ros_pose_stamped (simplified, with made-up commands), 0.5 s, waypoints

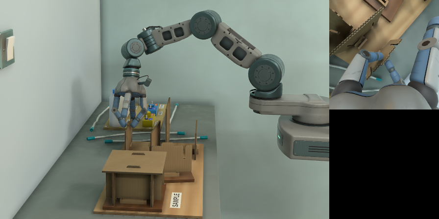R 691 72 110, -2 37 -93, 100 5 0, 13, tips 0 -16 157, 124 0 138, 0 15 158, -124 0 138. Base. Camera 333 1872 651, 12 -96 -26, -99 -13 1
pose: {position: {x: 0.6910, y: 0.0722, z: 0.1101}, orientation: {x: -0.675, y: -0.713, z: -0.131, w: 0.135}}
gripper: {position: 0.0126}
thumb: {thumb_x: 0.0000, thumb_y: -0.0161, thumb_z: 0.1574}
index: {index_x: 0.1238, index_y: 0.0000, index_z: 0.1383}
middle: {middle_x: 0.0000, middle_y: 0.0155, middle_z: 0.1576}
ring: {ring_x: -0.1237, ring_y: 0.0000, ring_z: 0.1379}
base: {forward: 0.0000, left: 0.0000, turn_left: 0.000}

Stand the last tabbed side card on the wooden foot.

pose: {position: {x: 0.6910, y: 0.0720, z: 0.1103}, orientation: {x: -0.676, y: -0.713, z: -0.131, w: 0.135}}
gripper: {position: 0.0001}
thumb: {thumb_x: 0.0000, thumb_y: -0.0089, thumb_z: 0.1575}
index: {index_x: 0.1234, index_y: 0.0000, index_z: 0.1391}
middle: {middle_x: 0.0000, middle_y: 0.0082, middle_z: 0.1577}
ring: {ring_x: -0.1238, ring_y: 0.0000, ring_z: 0.1378}
